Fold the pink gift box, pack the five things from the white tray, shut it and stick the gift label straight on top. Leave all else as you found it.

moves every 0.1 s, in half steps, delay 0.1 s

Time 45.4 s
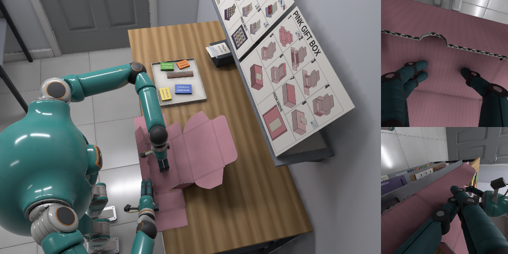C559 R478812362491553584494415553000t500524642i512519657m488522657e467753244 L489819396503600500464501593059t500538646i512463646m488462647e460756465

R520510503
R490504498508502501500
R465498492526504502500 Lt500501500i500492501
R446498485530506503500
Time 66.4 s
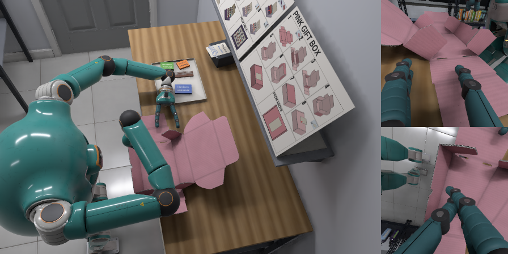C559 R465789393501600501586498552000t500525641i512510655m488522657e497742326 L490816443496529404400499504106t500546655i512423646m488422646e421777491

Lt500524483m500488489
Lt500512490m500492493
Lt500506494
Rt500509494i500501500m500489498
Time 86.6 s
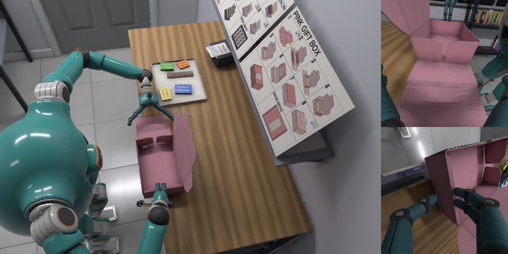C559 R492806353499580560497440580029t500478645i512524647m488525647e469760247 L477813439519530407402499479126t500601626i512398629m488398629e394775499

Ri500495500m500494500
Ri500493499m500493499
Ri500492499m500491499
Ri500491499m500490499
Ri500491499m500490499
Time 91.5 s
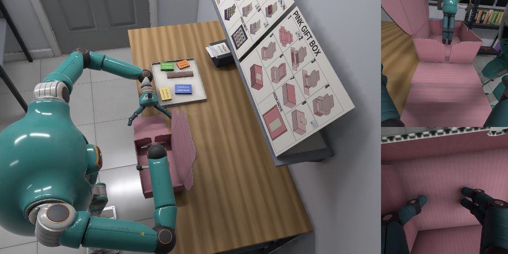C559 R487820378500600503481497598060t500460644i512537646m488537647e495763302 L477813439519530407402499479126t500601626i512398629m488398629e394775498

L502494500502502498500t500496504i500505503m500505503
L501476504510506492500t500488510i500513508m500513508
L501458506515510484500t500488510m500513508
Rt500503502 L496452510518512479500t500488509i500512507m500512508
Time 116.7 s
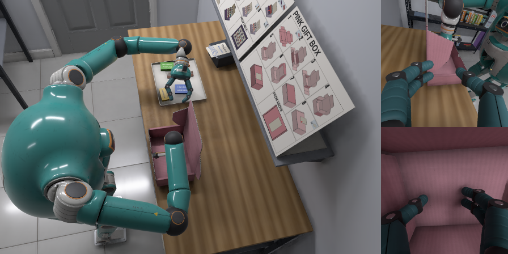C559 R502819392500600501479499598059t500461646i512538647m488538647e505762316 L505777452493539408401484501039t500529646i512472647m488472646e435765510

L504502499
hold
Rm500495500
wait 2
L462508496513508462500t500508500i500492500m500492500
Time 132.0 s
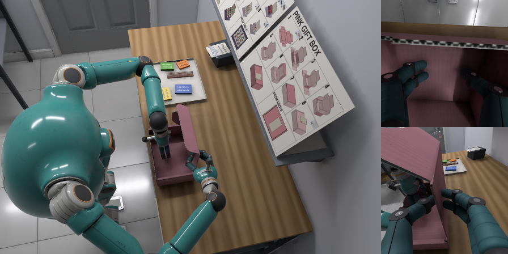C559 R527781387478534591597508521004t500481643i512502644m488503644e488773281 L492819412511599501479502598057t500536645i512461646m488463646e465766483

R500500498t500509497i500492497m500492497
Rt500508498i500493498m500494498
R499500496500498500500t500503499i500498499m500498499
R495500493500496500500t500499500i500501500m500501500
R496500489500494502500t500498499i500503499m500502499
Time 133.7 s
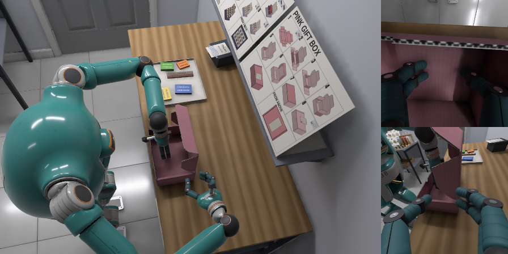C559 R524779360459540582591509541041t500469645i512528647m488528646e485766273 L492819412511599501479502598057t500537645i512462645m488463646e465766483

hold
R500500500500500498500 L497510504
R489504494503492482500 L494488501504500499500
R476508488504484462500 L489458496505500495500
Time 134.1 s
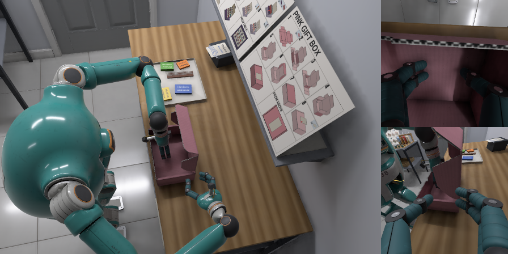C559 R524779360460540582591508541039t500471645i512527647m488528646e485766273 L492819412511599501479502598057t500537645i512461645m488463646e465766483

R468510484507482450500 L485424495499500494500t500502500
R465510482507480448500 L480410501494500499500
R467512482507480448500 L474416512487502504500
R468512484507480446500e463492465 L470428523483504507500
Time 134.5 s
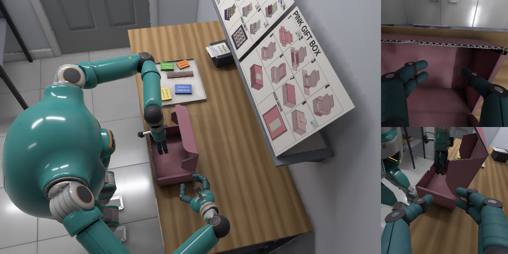C559 R518781356464550579582476552039t500471645i512527647m488528646e479766267 L489805412514599500479503598059t500538645i512462647m488463646e467759484

R466512484507478446500 L463456563484504511500
R464510484507478446500 L460482605487502514500
R466512486509478449500 L466496626492502511500
R466512484509478449500 L475500632497504508500
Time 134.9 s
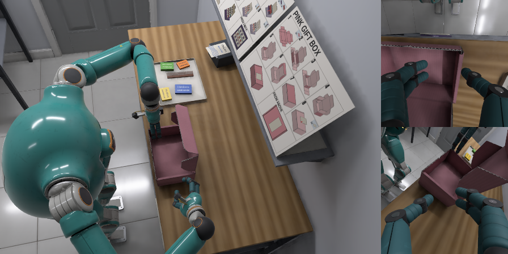C559 R511784353475558577556444561039t500471645i512527647m488528646e470764259 L481794425507599488481513597059t500539645i512462647m488463646e454754501

R467512482507480448500 L489502622501504504500
R467512482507480448500 L503504610504504501500
R467512482507480450500 L517506602504506499500
R468512484506480454500e445514480 L527508600507506495500
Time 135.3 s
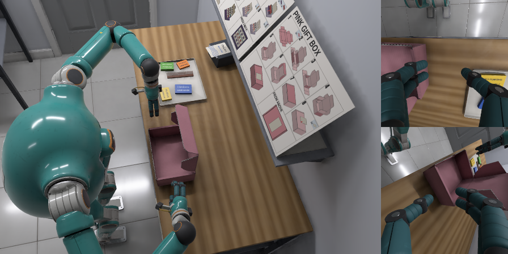C559 R504786349488562578519425563039t500471645i512527647m488528646e458766253 L478794452503599487483513598059t500539645i512462647m488463646e429747516

R479508490505488470500e462508487 L538510598511506494500
R492504497502496490500 L548512596514506492500
L563516592516506489500e500496500
L576518588519506485500
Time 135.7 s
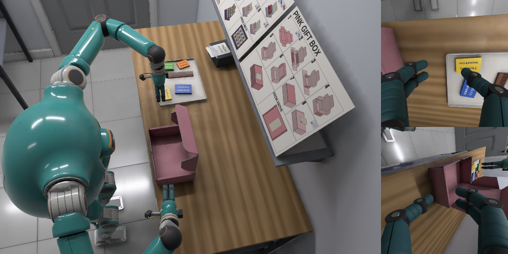C559 R499788347495561579495421561039t500471645i512527647m488528646e450767249 L486796474507600494488507599059t500539645i512462647m488463646e420744519

L587520582523508484500
L593522573523508482500
L563514545517504487500
L524504514507502493500
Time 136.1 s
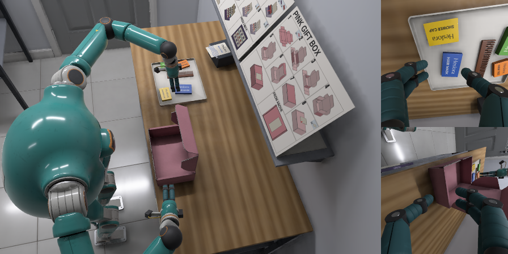C559 R500788347495562579496421561039t500471645i512527647m488528646e450767250 L505800493519598508494493600059t500539645i512462647m488463646e426747517

hold
hold
L500502500
hold
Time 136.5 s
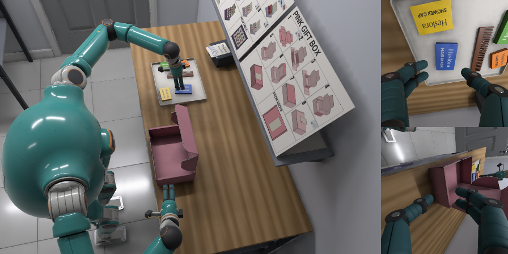C559 R500788347494562579496421562039t500471645i512527647m488528646e450767250 L508801495522597511495490599059t500539645i512462647m488463646e427748517

hold
L498502500
hold
hold
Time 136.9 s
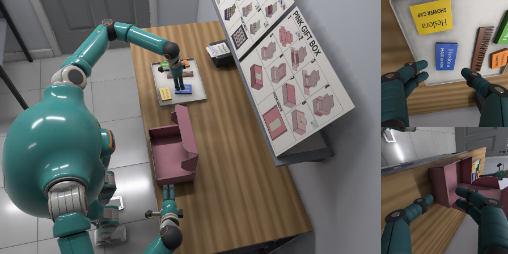C559 R500788347494562579496421561039t500471645i512527647m488528646e450767250 L508801495522597511495490599059t500539645i512462647m488463646e426748517

hold
L515522509491500517500t500505500i500494500m500494500
L528544517482500531500
L526552513483500529500i500495500
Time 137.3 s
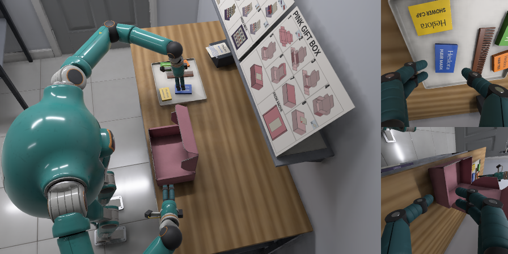C559 R499788347494562579496421562039t500471645i512527647m488528646e450767250 L510804496513599507495494600063t500541645i512460647m488461646e429749516

L517546507490500521500
L508540503496500510500
L502536502
L500534502
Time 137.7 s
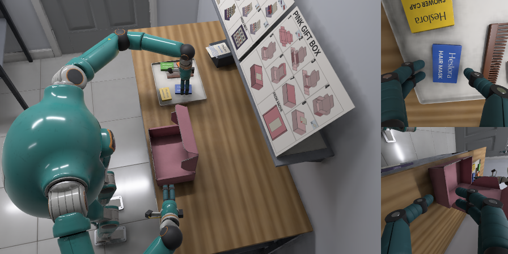C559 R500788347494562579496421562039t500471645i512527647m488528646e450767250 L513814498500600500496500600069t500544645i512457647m488457646e439755511

L500530500
L500518498500500500500
L500506500
hold
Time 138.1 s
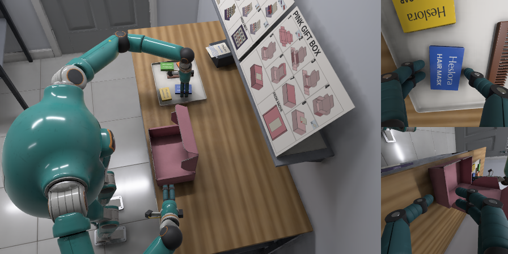C559 R500788347494562579496421561039t500471645i512527647m488528646e450767250 L513819498500600500496500600069t500544645i512457646m488457646e439758510

hold
Lt500491500i500509500m500509500
Lt500488500i500512500m500512500
Lt500488500i500512500m500512500
Lt500489500i500511500m500511500
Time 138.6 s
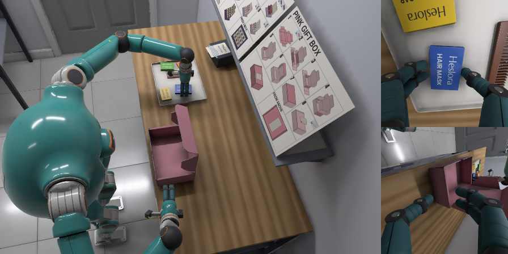C559 R500788347494562579496421561039t500471645i512527647m488528646e450767250 L513819498500600500496500600055t500536645i512464646m488465646e439758510

Lt500497500i500502500m500502500
Lt500493499i500504499m500504499
Lt500489498i500506499m500507499
L498492500
L498470500t500488498i500509499m500509499
L498448498500498498500m500510499
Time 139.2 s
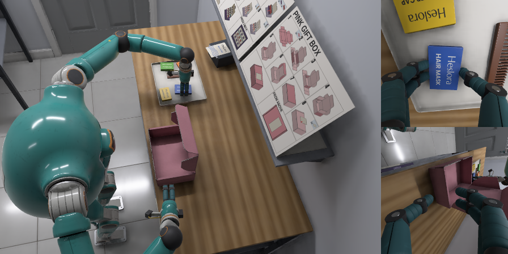C559 R500788347494562579496421561039t500471645i512527647m488528646e450767250 L512817498500600500496500600051t500534645i512466647m488466647e439758510

L491442492503498496500
L469446478506496491500
L443450456507494485500e438460532
L423456440507492483500
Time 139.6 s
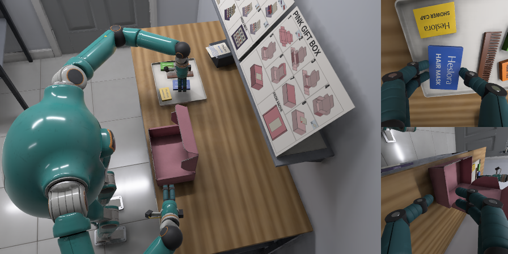C559 R500788347494562579496421561039t500471645i512527647m488528646e450767250 L508805494506600503493497600050t500534645i512466647m488467647e435752513

L423464426502490490500
L430476413494492501500
L436480402487494506500
L437480392482494509500
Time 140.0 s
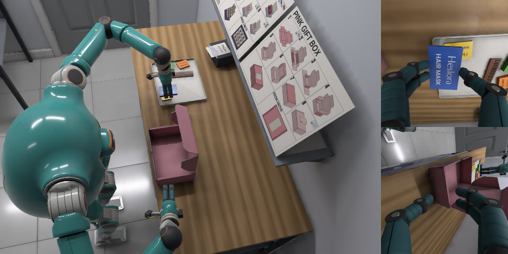C559 R500788347494562579496421561039t500471645i512527647m488528646e450767250 L492798477511599503487498599050t500534645i512467647m488467647e424745518

L441482384480494511500
L451486384482494511500
L465492384484496509500
L481494387487498506500
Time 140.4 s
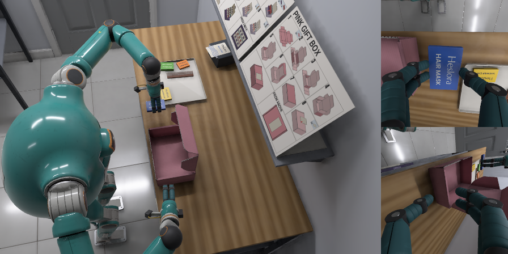C559 R500788347494562579496421562039t500471645i512527647m488528646e450767250 L479795451505599491482510598050t500534645i512467647m488467647e429748516

L494496395493498503500
L505498401
L510500404502498498500
L514500405503498496500
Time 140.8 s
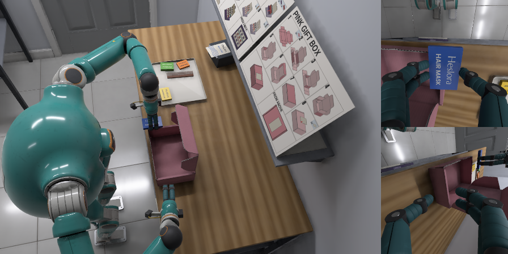C559 R500788347494562578496421562039t500471645i512527647m488528646e450767250 L478794428504599487480513597050t500534645i512467647m488467647e447754505

L518500406505498497500
L522502406507498495500e576490410
L530502410509500493500e570464411
L537502413512500492500e563462405
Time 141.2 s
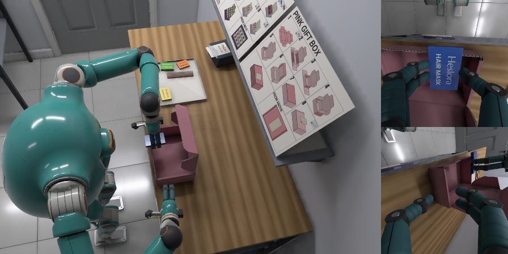C559 R500788347494562578496421562039t500471645i512527647m488528646e450767250 L483795408507599492479509597050t500534645i512467647m488467647e466755487

L547504415514498490500
L550502423514498490500
L532500455509500493500
L510500488
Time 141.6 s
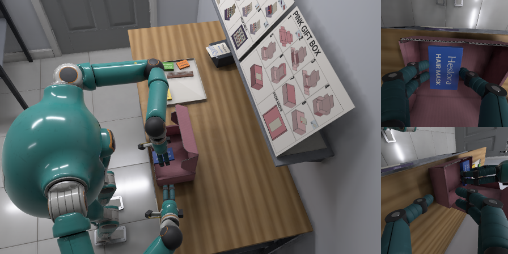C559 R500788347494562579496421562039t500471645i512527647m488528646e450767250 L493795390513599503479500598050t500534645i512466647m488467647e478748464

L500500502
hold
hold
hold
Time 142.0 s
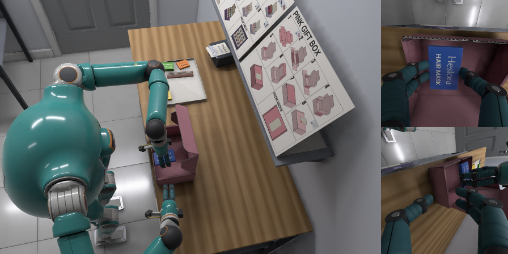C559 R500788347494562579496421562039t500471645i512527647m488528646e450767250 L493795390514599503479500598050t500534645i512467647m488467647e479748462

hold
L500498500
hold
hold
L502504500
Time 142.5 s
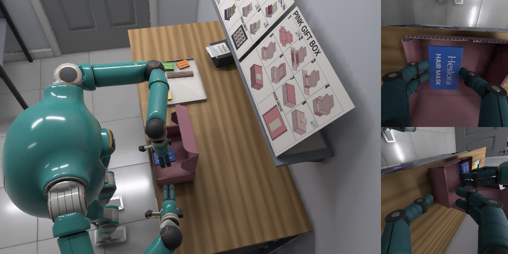C559 R500788347494562579496421561039t500471645i512527647m488528646e450767250 L493795390514599503479500598050t500534645i512467647m488467647e479748462

L512526500499500504500
L520548501498500510500
L518556501496500511500
L512554500496502510500
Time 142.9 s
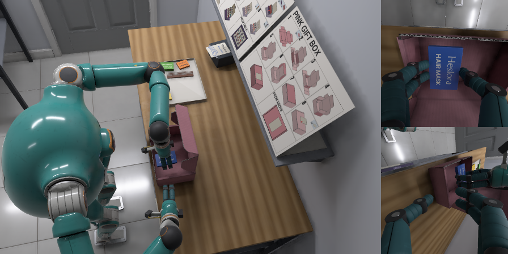C559 R500788347494562579496421562039t500471645i512527647m488528646e450767250 L496801390510599502479500598050t500534645i512467647m488467647e478751462

L506554499499500508500
L504552501499500508500
L502550500497500508500
L502544500499500506500
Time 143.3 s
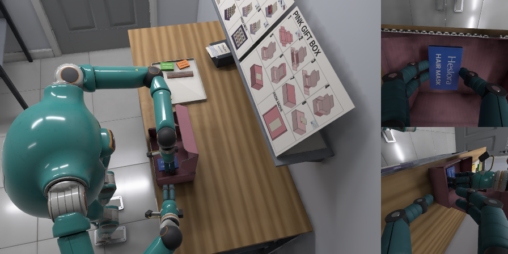C559 R500788347494562579496421562039t500471645i512527647m488528646e450767250 L497813390503600501480500598050t500534645i512467647m488467647e477758462

L502526500500500502500
hold
hold
hold
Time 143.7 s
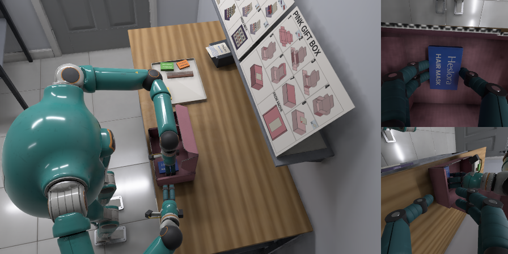C559 R500788347494562579496421562039t500471645i512527647m488528646e450767250 L498819390500600500479500598050t500534645i512467647m488467647e476762462

Lt500494499i500504499m500505499
Lt500499500i500501500m500501500
Lt500502500i500498500m500498500
Lt500503500i500497500m500497500
Lt500504500i500496500m500496500
Lt500504500i500496500m500496500
hold
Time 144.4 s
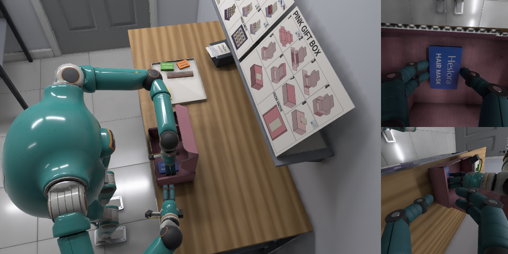C559 R500788347494562579496421562039t500471645i512527647m488528646e450767250 L498819390500600500479500598056t500537646i512464647m488464647e476762462

hold
L498480500500500498500
L498446500501500494500
L494420499502500488500
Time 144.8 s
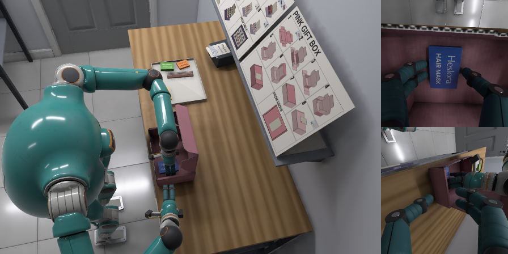C559 R500788347494562579496421561039t500471645i512527647m488528646e450767250 L498817390501600500479500598062t500540646i512461647m488461647e476761462

L488412498505500485500
L480422499504500487500
L473444501502500490500e503454505
L468466523497500495500e494452534
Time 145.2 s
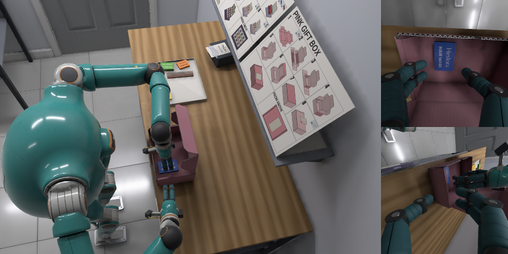C559 R500788347494562579496421561039t500471645i512527647m488528646e450767250 L495799390511599502479500598062t500540646i512461647m488461647e478751462

L462482556493500503500e477470573
L457496594488500508500e452498612
L459498623486500512500
L460500639486500512500
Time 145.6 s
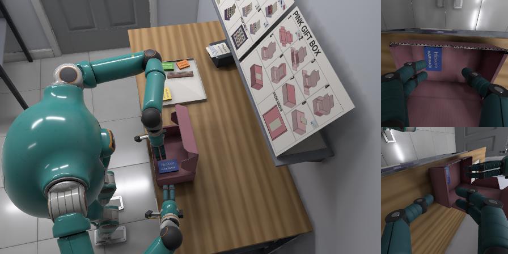C559 R500788347494561579496421561039t500471645i512527647m488528646e450767250 L487794402511599497479505598062t500540646i512461647m488461647e473745477

L463498646486500510500
L470500639488500508500e360496616
L480502626
L490504614502498502500
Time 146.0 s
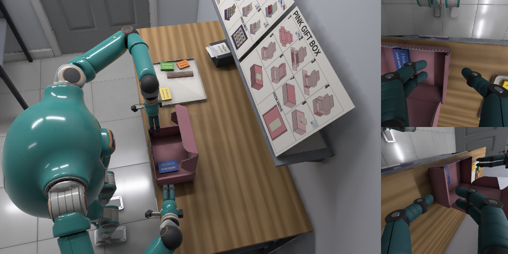C559 R500788347494562579496421561039t500471645i512527647m488528646e450767250 L479794432504599487479514597062t500540646i512461647m488461647e446745508

L498506605504496499500
L505508600507494495500
L509512599512494492500
L516514598516494489500
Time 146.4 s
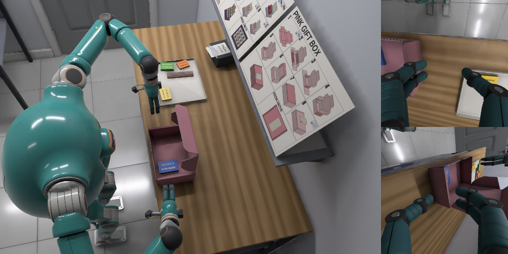C559 R500788347494562579496421561039t500471645i512527647m488528646e450767250 L478795456506599489477512596062t500540646i512461647m488461647e424739518

L522516595518492487500
L529518592521490485500
L533520589523490484500
L529516570518492487500
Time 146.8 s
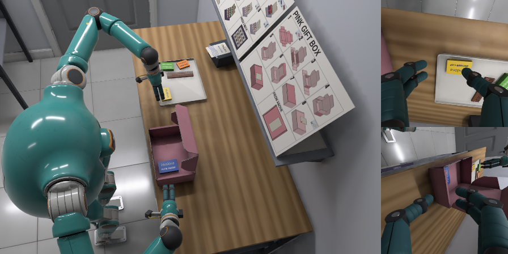C559 R500788347494562579496421561039t500471645i512527647m488528646e450767250 L483799478515599502472502596062t500540646i512461647m488461647e414735520

L513508533509496493500
L503502507
L500500498502500498500
hold
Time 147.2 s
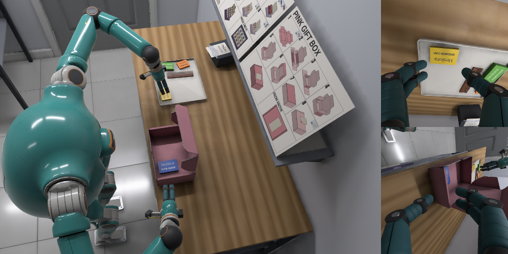C559 R500788347494562579496421561039t500471645i512527647m488528646e450767250 L487801487521597511468496595062t500540646i512461647m488461647e412735520

hold
L509524506491504517500t500508500i500492500m500492500
L519546509482506533500t500512500i500488500m500488500
L519552507482506531500e552538491
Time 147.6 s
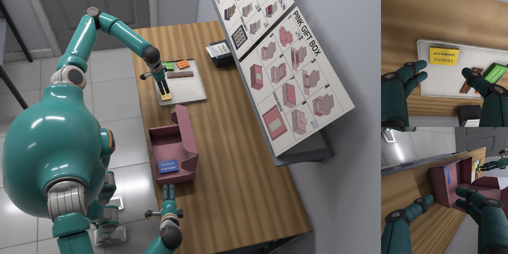C559 R499788347494562579496421561039t500471645i512527647m488528646e450767250 L487803488517598509469496595064t500541646i512460647m488460647e414737520

L511546504488504520500
L504540503496502510500
L500536502
L500534500
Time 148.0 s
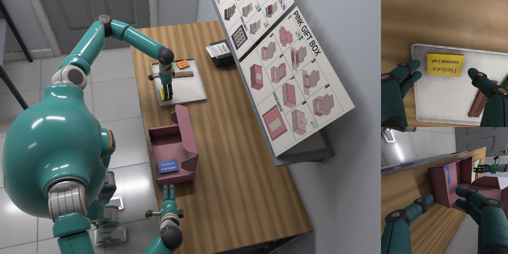C559 R500788347494562579496421562039t500471645i512527647m488528646e450767250 L490813489500600500473500596085t500552646i512450647m488450647e422744518

L500530500500500500500
L500516500
hold
hold
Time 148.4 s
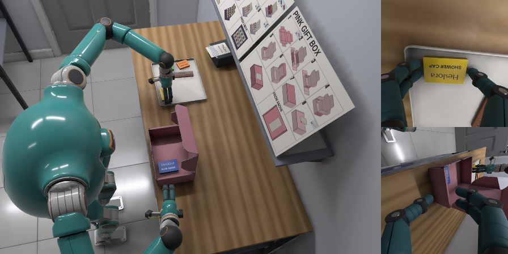C559 R500788347494562579496421562039t500471645i512527647m488528646e450767250 L490819489500600500473500596085t500552646i512449647m488450647e423747518

hold
Lt500490500i500508500m500508500
Lt500486500i500512500m500512500
Lt500488500
Lt500498500i500500499m500510500
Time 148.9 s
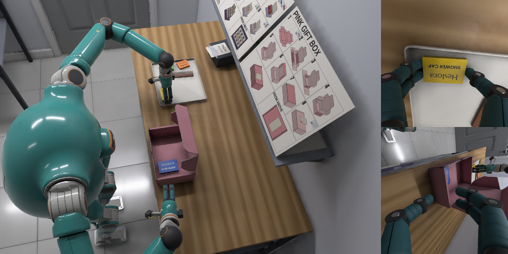C559 R500788347494562579496421561039t500471645i512527647m488528646e450767250 L490819489500600500473500596072t500544646i512455647m488455647e423747518

Lt500501500i500502500m500501500
Lt500496500i500506500m500504500
Lt500492499i500509500m500506500
Lt500491499i500507500
Lt500489499i500510500m500510500
L498492502t500489499i500511499m500511499
L500470502
